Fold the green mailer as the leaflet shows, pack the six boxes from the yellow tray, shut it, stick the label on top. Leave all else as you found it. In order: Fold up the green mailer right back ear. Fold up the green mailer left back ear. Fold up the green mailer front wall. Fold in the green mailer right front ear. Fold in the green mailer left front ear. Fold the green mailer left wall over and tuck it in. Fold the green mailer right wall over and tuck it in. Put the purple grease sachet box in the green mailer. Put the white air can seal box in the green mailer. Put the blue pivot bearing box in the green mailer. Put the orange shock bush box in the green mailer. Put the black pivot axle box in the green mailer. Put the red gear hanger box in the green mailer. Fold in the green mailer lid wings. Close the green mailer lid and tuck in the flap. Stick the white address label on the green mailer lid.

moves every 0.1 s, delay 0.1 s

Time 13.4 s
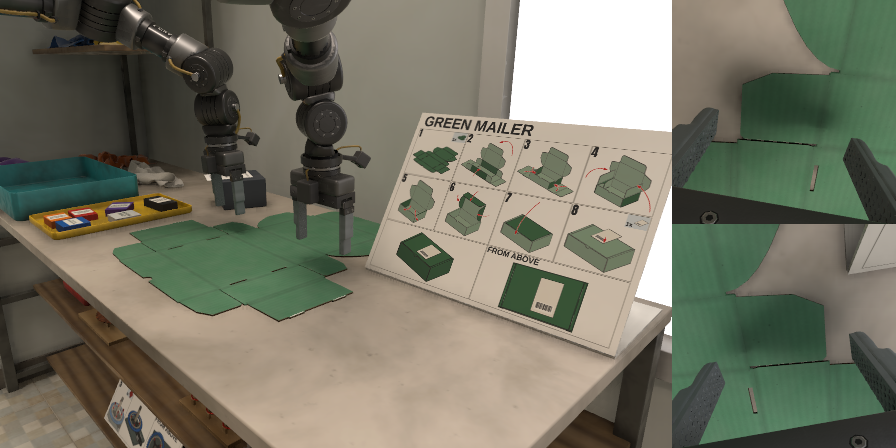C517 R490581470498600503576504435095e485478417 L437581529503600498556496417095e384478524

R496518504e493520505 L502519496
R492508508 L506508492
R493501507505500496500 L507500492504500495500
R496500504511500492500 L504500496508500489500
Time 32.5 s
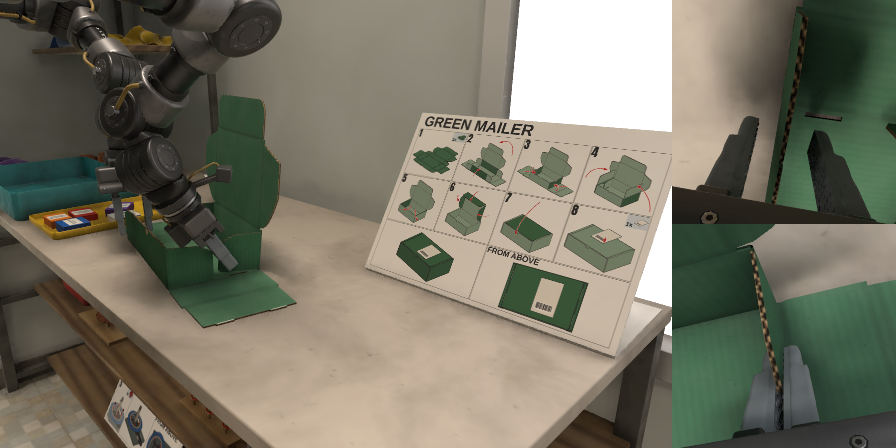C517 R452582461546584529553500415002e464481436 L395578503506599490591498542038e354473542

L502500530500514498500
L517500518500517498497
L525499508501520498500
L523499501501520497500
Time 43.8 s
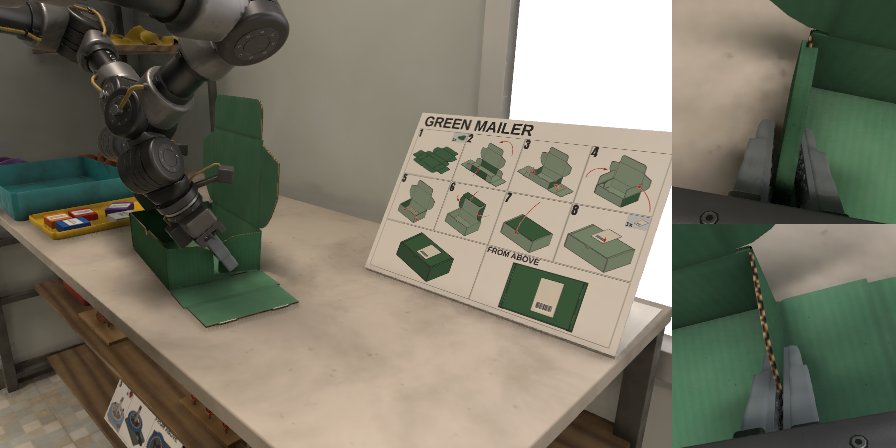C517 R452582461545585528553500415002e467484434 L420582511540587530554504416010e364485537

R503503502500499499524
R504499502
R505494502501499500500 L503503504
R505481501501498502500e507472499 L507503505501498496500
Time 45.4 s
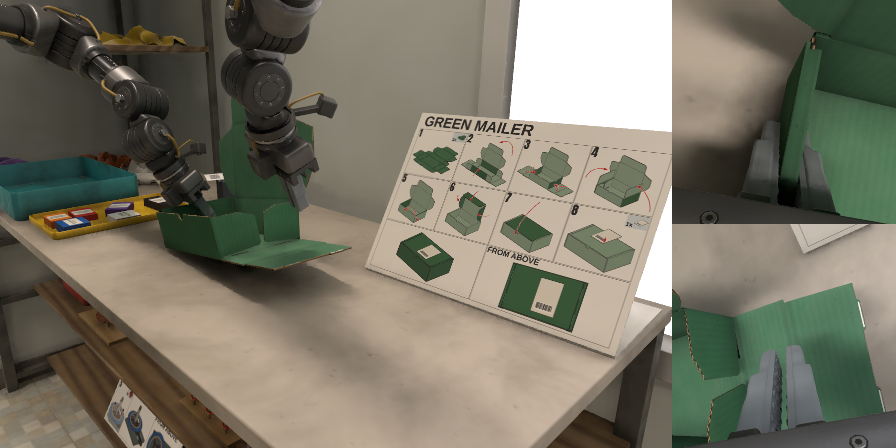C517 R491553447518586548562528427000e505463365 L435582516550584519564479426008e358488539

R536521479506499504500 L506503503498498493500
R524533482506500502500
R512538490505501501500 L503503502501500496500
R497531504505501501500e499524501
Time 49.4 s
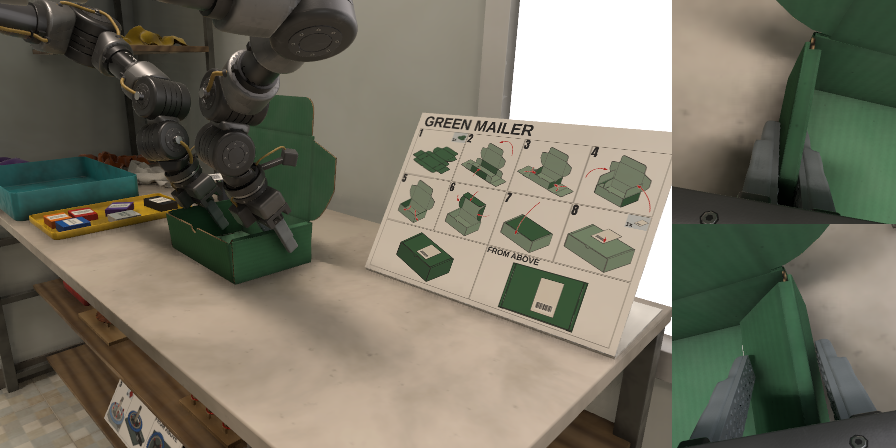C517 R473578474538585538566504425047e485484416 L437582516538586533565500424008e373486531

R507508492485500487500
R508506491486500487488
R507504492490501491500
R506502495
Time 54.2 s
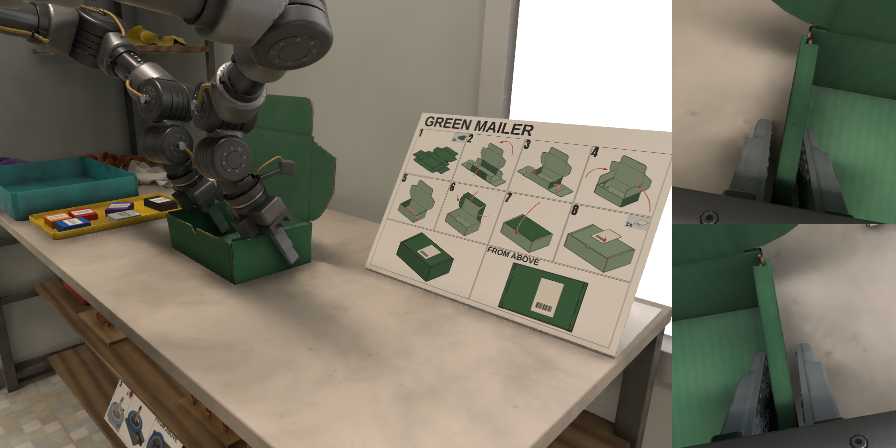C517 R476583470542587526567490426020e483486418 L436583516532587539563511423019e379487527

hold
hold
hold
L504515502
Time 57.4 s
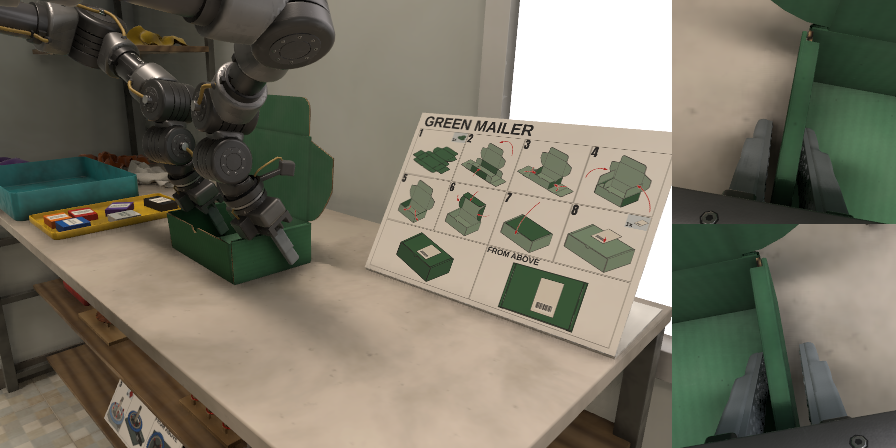C517 R475583469543587526566490426025e483486418 L435584516530588538563512423019e379487526

R504518503501501494500
R504519503
R504520503
hold
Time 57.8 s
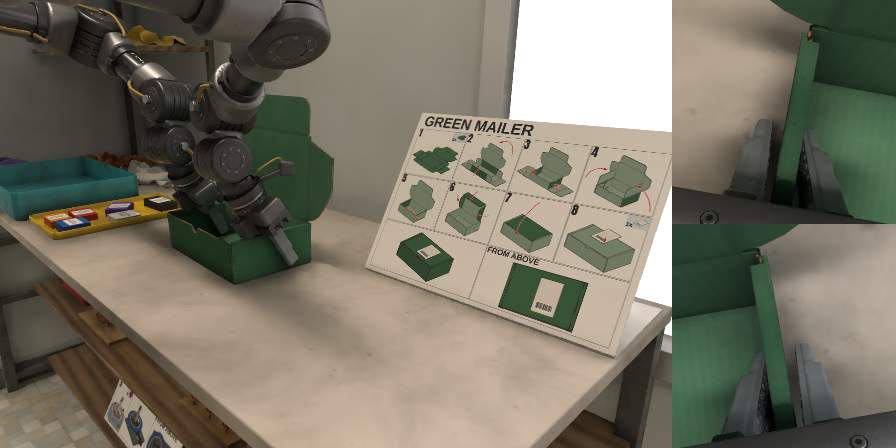C517 R475583469542587525567489426019e483486418 L435583516530587538563512423019e379487526

hold
R505519504
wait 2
R505513504505502494503 L504513503505498494503
R505507504506502495507 L504507503504498493506
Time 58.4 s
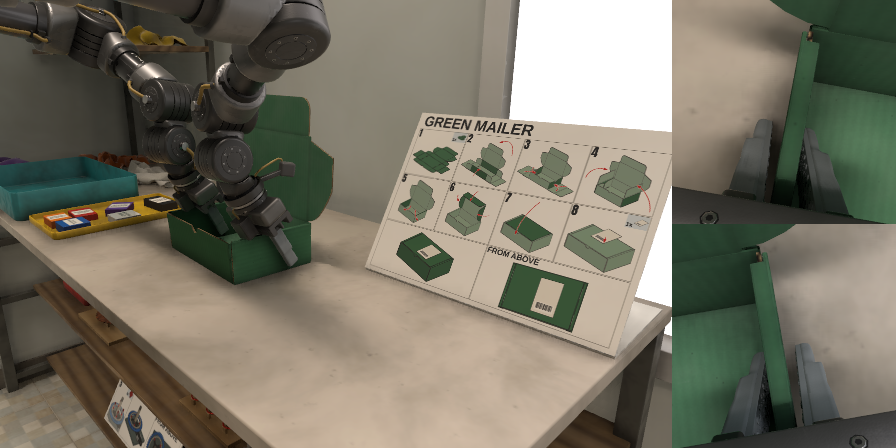C517 R475583469541588525567489426019e483486418 L435583516530587538563512423019e379487526

R505501504 L504501503504498493500
R505497504506501496506 L504497503503498493507
R503496505508501499500 L504496501499498491500
R501495504510501503500 L504495500495499491500
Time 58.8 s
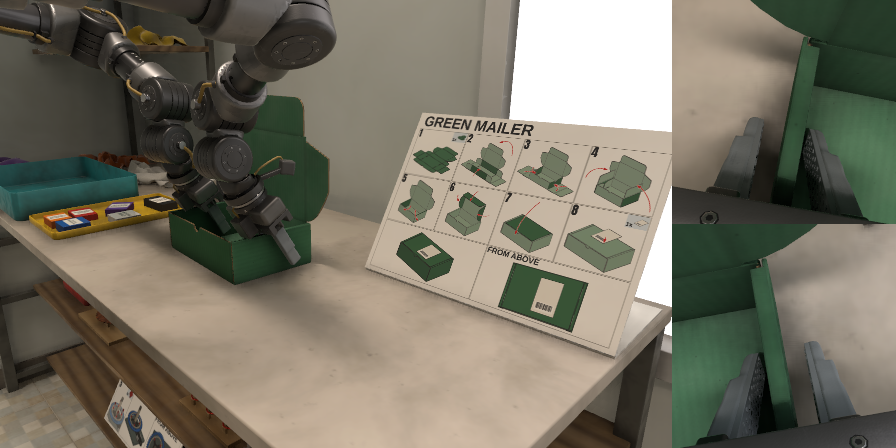C517 R476582470542586528566492425032e485485416 L436582516534586538565508424032e377487528

R499484502506501504500 L502483499495500495500
R499469501502500503500 L501469499497500499500
R500462500499500502500e504468499 L500462499498500501500e501469504
R499462498497500504503 L498462500497500503503
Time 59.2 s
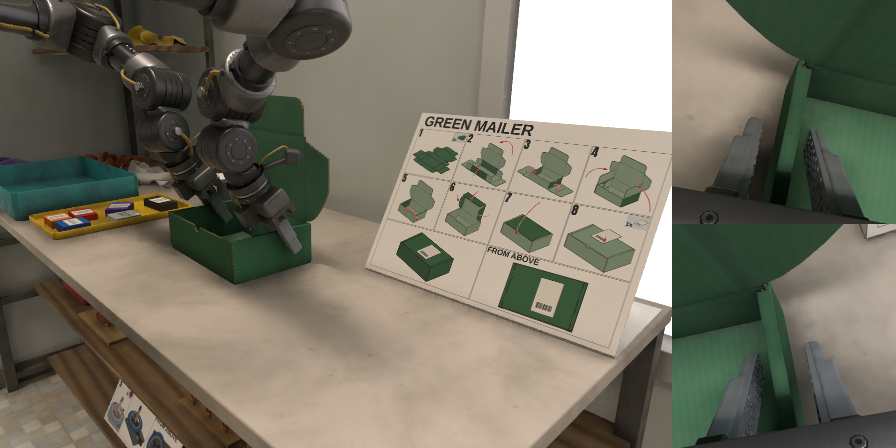C517 R476571471538586533566500425032e488478412 L437571516538586533565500424032e373479532

R498465492498500507500 L492465500493500503500
R496468484499499510508 L483469499489500502508
R495471476500499514500 L475471498486500502500
R493474473500499515500 L473473496485501501500
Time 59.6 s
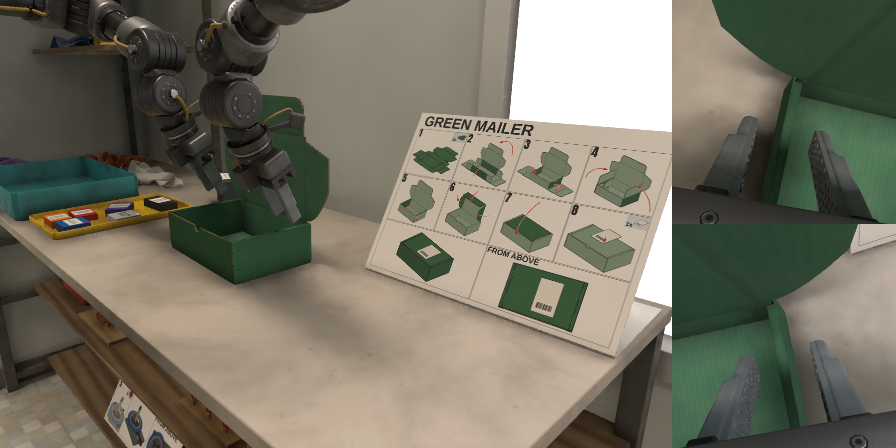C517 R475558465526591532566508425040e494467403 L431558516535591521565493425040e365469537

R495484481500499510500 L481484496490501501500
R498494492500500505500 L492494498
hold
hold
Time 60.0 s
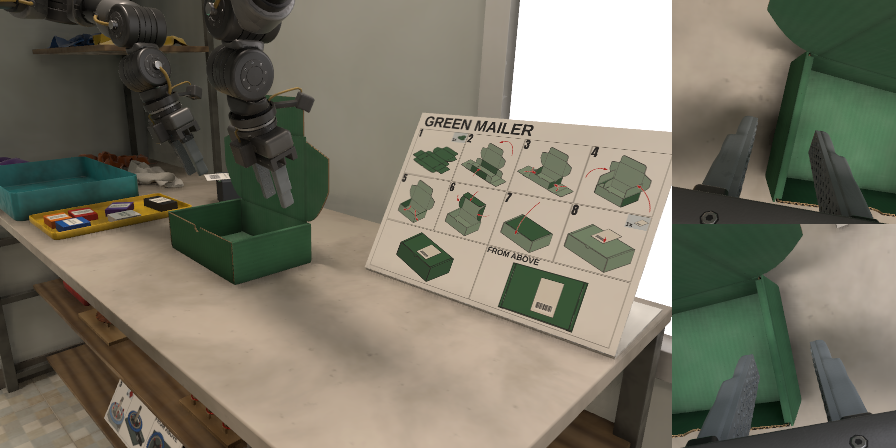C517 R473553460517593533565514425040e498465395 L426553515534593513565487425040e358466541

hold
hold
hold
R499501499 L499501500
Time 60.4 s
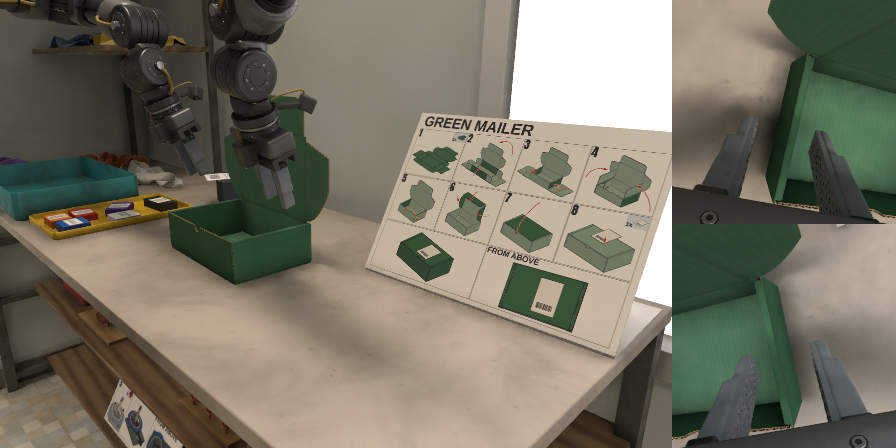C517 R474553460517593532565514425040e498465395 L426553515534593513565487425040e358466541

hold
hold
hold
hold
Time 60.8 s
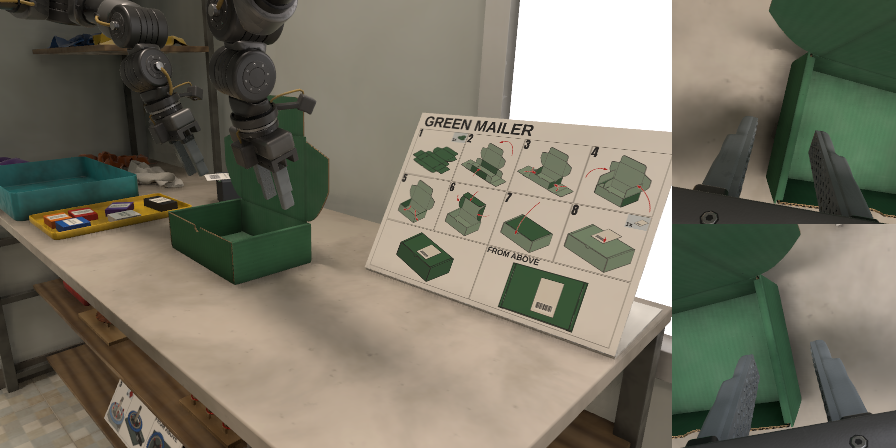C517 R473554460517593532565514425040e498465395 L426554515534593513565487425040e357466541

Le501493499
Le505486497
Le506481496
Le506478495
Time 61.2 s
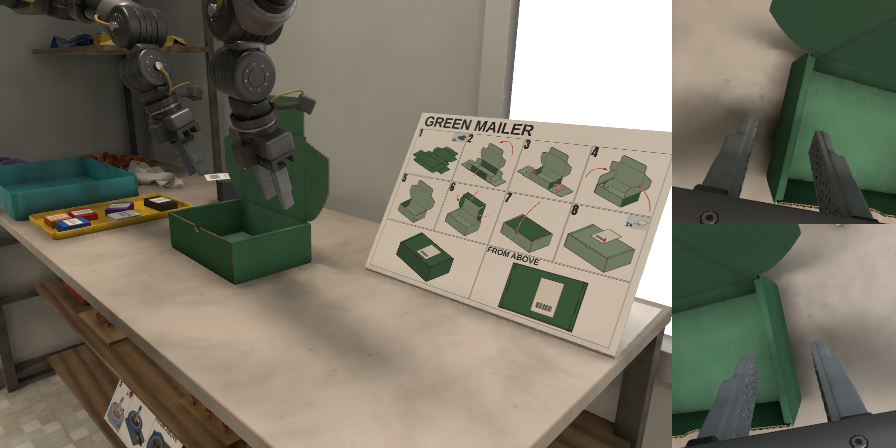C517 R473554460517593532565514425040e498465395 L426554515534593513565487425040e359462540

hold
hold
hold
hold
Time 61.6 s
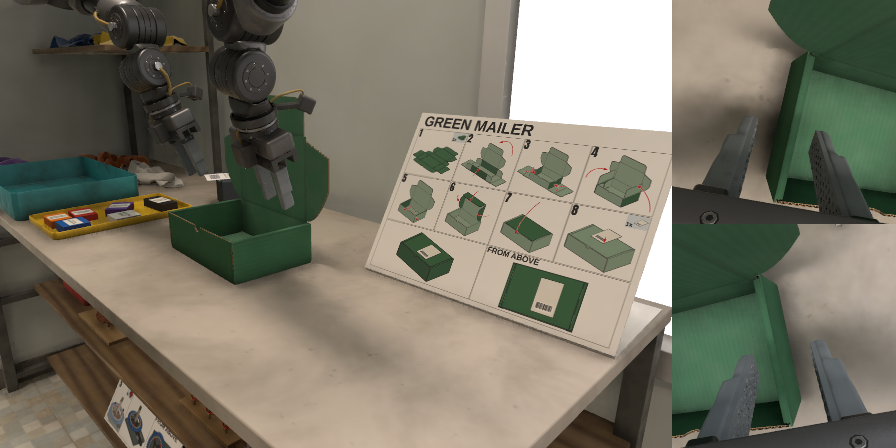C517 R473554460517593532565514425040e498465395 L426554515534593513565487425040e360458539

R502501479 L483505513499492501503e488498505
R504502458 L466510525498485503507
R505502446 L455512532497481504500
R504502446 L454512531497481504504
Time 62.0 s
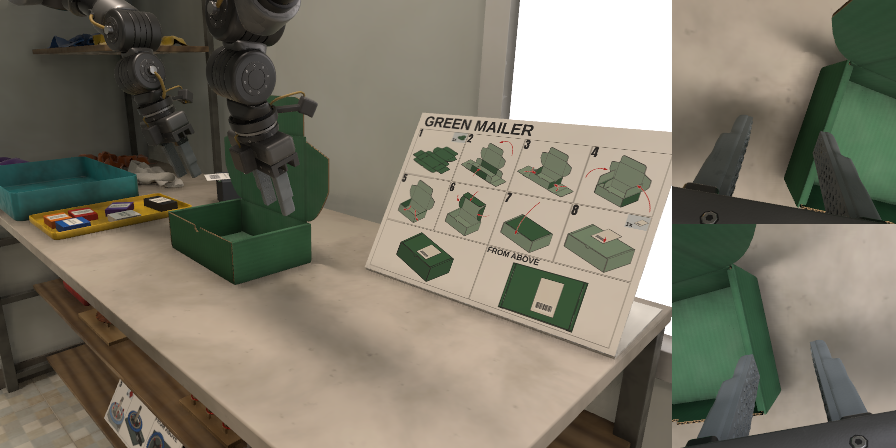C517 R475554444517593533565514425040e502465384 L413557525528595516579487440051e352459542

R504502447e511502454 L455512532498481504500
R504503451e508502454 L456512533498481504504
R503502469e504499470 L457512533498481504500
R501501487e502500490 L456512532498481505504
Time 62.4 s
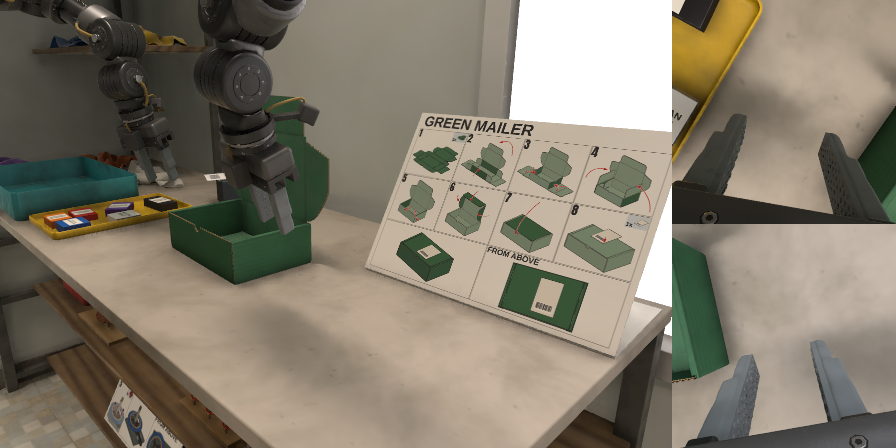C517 R476555428517593533565514425040e505466367 L398561537519596519591490460055e338461546

L456512532497481505500e467512505
L455513533497480504504e465514504
L455513532498481504500
L455511531498481504503
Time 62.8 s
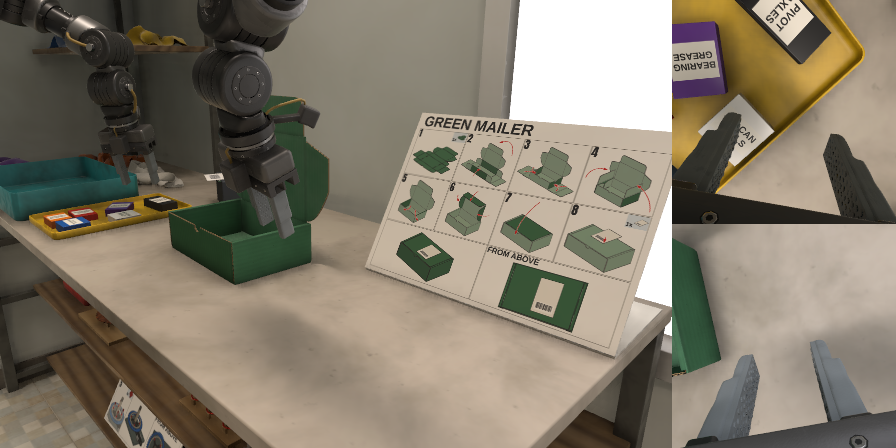C517 R476555428517593532565514425040e505466367 L380567550508598519599495486063e324466548

L456511530498481504500
L459511528498482504500
L473507519499489503500
L489503508
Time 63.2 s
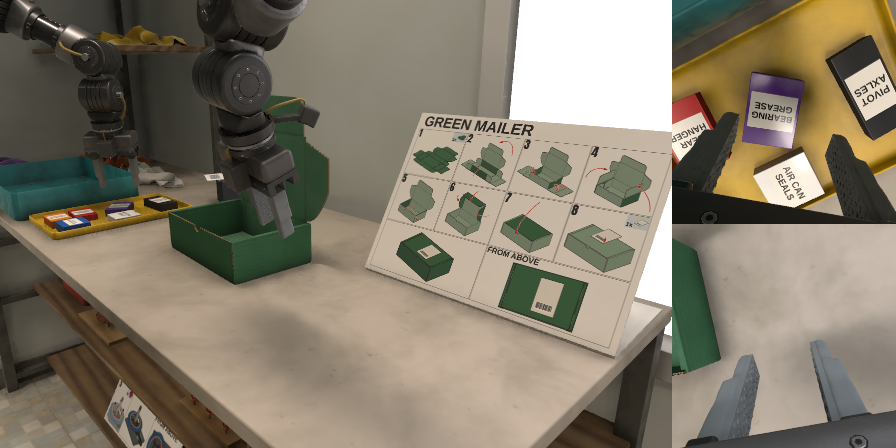C517 R476555428517593532565514425040e505466367 L364571561499599517600500510066e315469548

L499500501500499500500
hold
hold
R500500500
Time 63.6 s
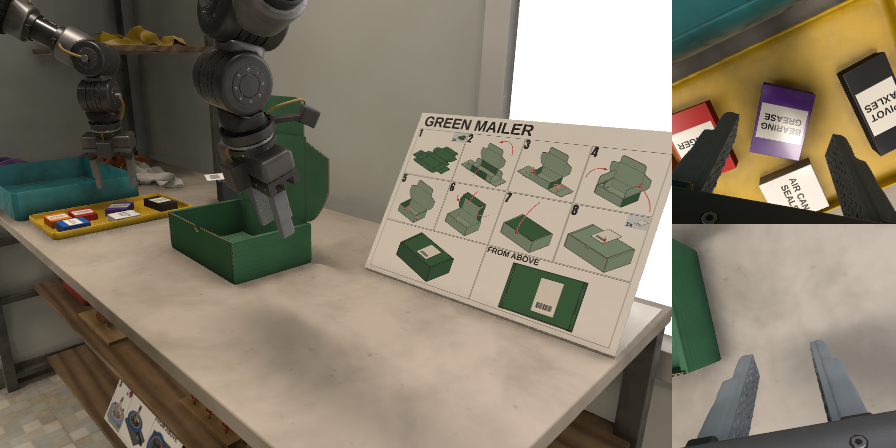C517 R476555428517593532565514425040e505466367 L364571561499599517599499510066e314469548

hold
L501500501
hold
hold
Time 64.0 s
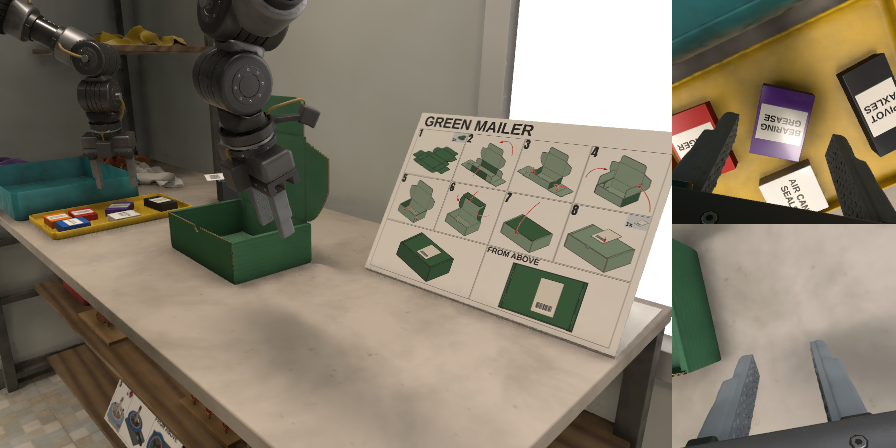C517 R476555428517593532565514425040e505466367 L365571561499599517599499510066e315469548

hold
L500500500
hold
L500508499
L499524496500500501500
L499535496
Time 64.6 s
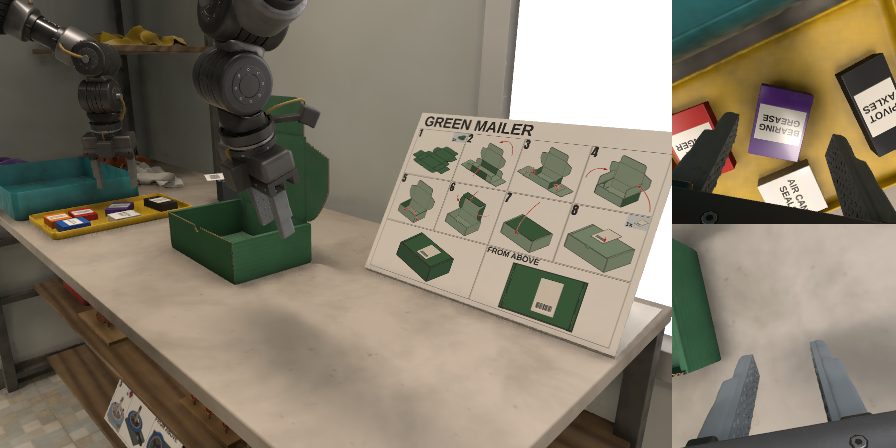C517 R476555428517593532565514425040e505466367 L365573561499599517599500510066e316471548

L500536498e506527499
L500526499e504520499
L499513499e502511499
Le500502500
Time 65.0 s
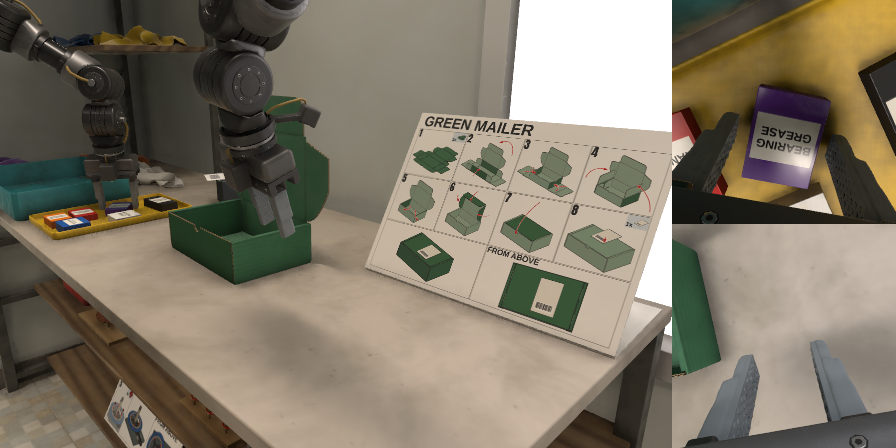C517 R476555428517593532565514425040e505466367 L364585560498599517599501510066e318479547

hold
L500499500501500500495
hold
L500500500500500500500
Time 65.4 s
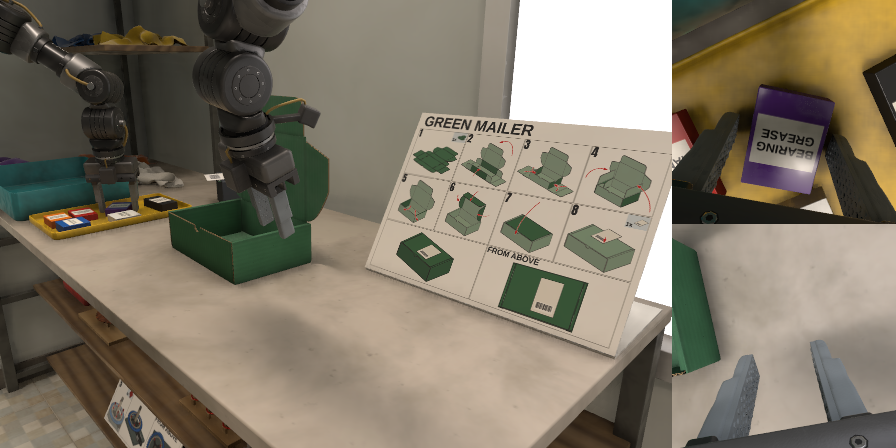C517 R476555428517593532565514425040e505466367 L364585560498598518599500510062e318479548

L500500499500500500495
hold
L500500500500500500495
hold
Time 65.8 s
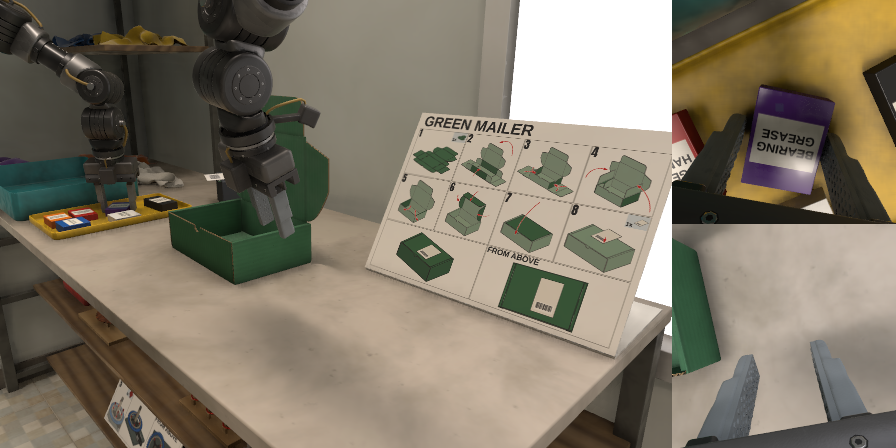C517 R476555428517593532565514425040e505466367 L364585560498598518599500510051e318479547

L500500500500500500495
hold
hold
L500500500500500500495
hold
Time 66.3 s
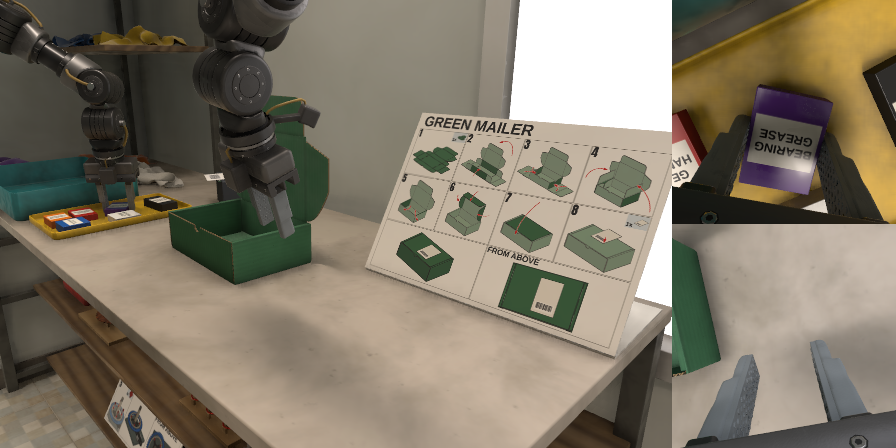C517 R476555428517593532565514425040e505466367 L364585560498598518599500510049e318479548

hold
L500478500
L503458497
L514455487500504500500
L526468476500508500500
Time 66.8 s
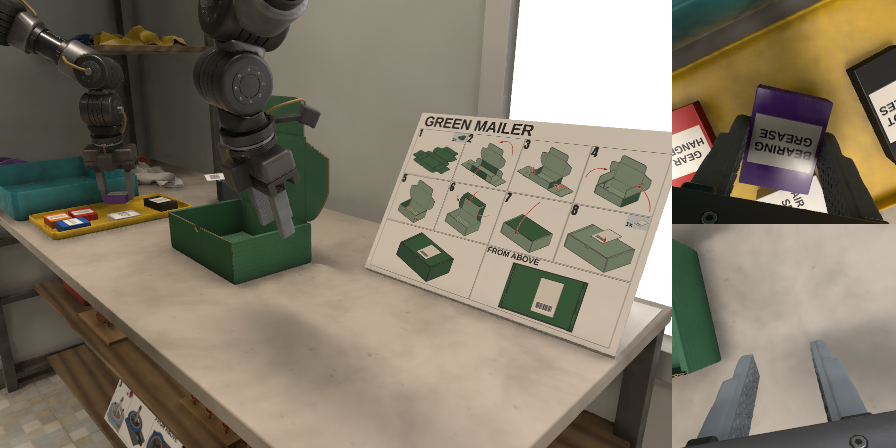C517 R476555428517593532565514425040e505466367 L366573558499598518600500509049e316472548

L537481468500511500500
L541489465499513501500e540492499
L543493463499513501500e546492497
L542493463500513500500
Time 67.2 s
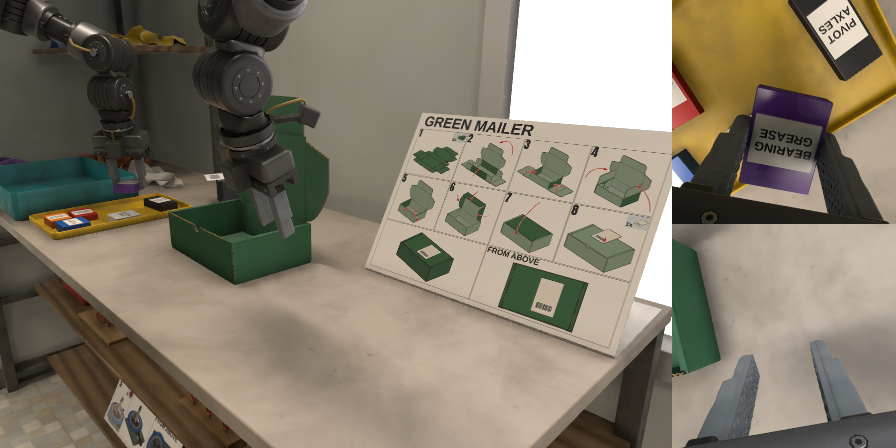C517 R476555428517593532565514425040e505466367 L384568543501598517599501490049e331469547

L541493462500513500500
L542492462500513500500
L542494462500513500500
L542494463500513500500
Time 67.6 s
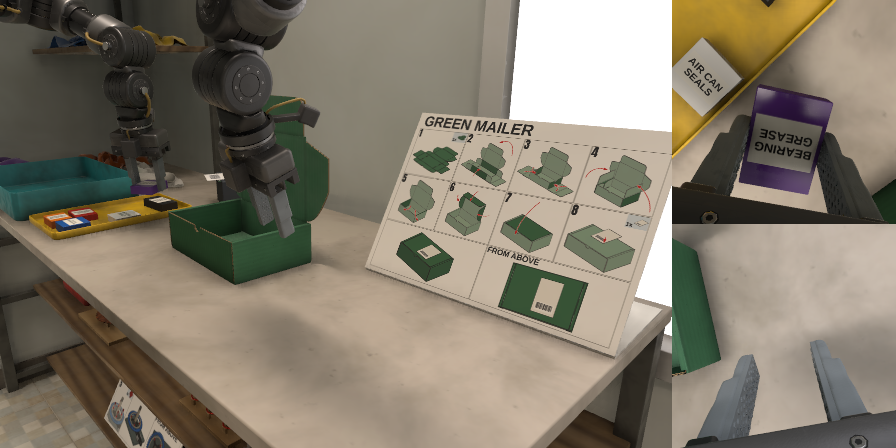C517 R476555428517593532565514425040e505466367 L398565529504598517596501474049e350468543

L542493463499513500500
L542493462499513499500e544493481
L541493462500513499500e544494478
L541493463500513499500e542495476
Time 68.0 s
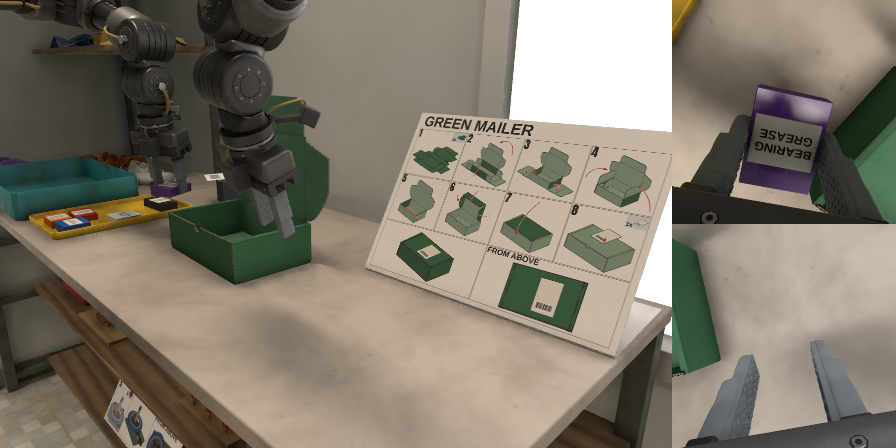C517 R476555428517593532565514425040e505466367 L417562512508598516589500454049e368466536

L541494462500513500500
L542492463500513500500
L541493462500513500500
L541493462500513499500
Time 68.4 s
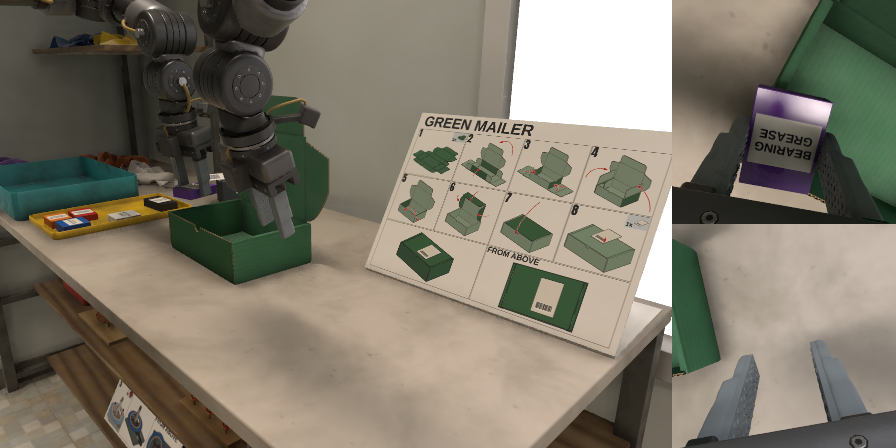C517 R476555428517593532565514425040e505466367 L432560499510599514581501441049e384465524

L541493463500513499500
L541494463500513500500
L538502465500512500500
L534514469500511500500
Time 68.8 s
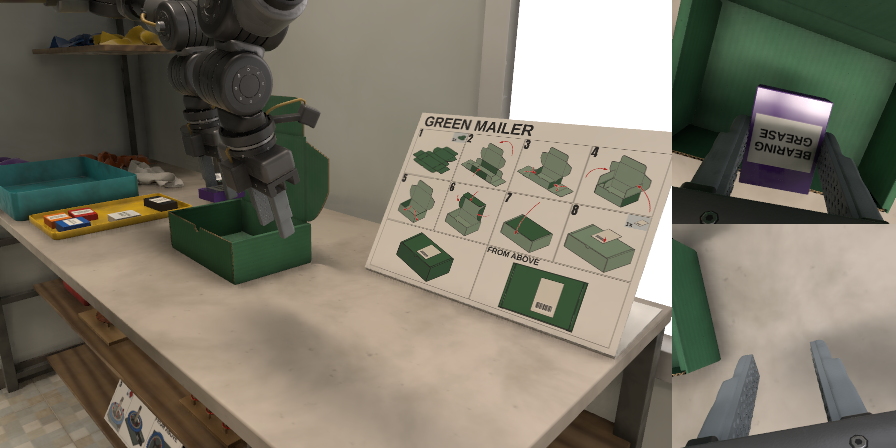C517 R476555428517593532565514425040e505466367 L449559482512599512568501426049e397465510

L522530481500507499500
L509542492e509528487
L500549500e505533492
L499548501e502533493
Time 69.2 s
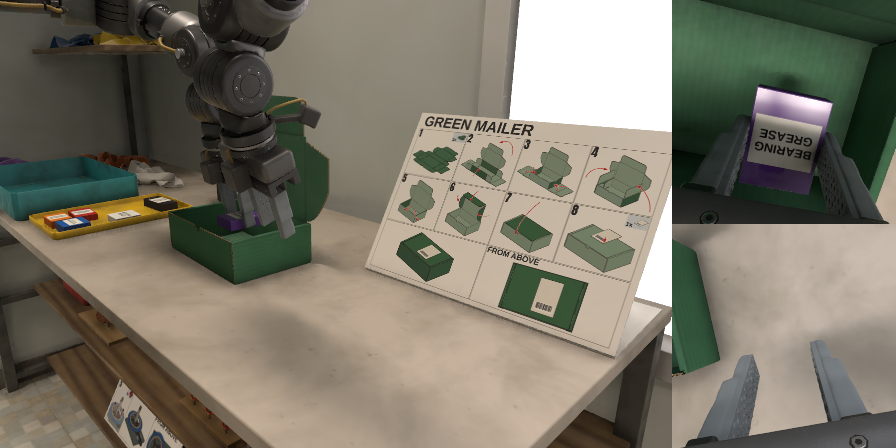C517 R476555428517593532565514425040e505466367 L454573478513599511564500423049e402476502

L499540501
L499528501500500500514
L499515501500500500510
hold
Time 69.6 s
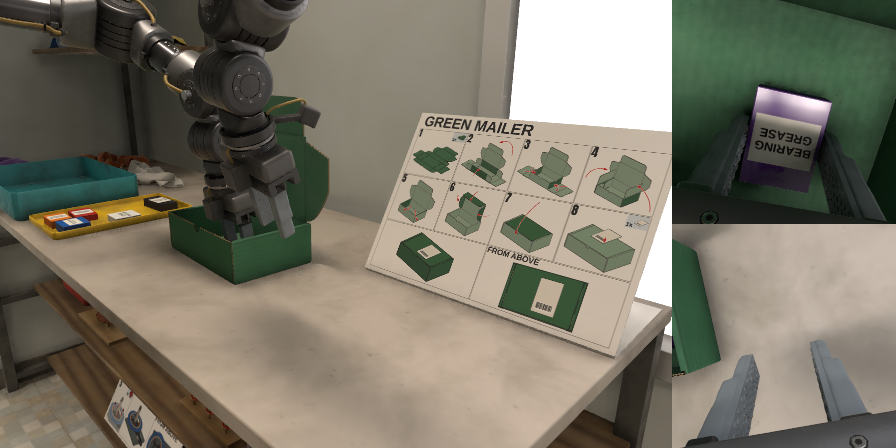C517 R476555428517593532565514425040e505466367 L454586479513599511564500423059e402485500

hold
hold
hold
hold
L500478500
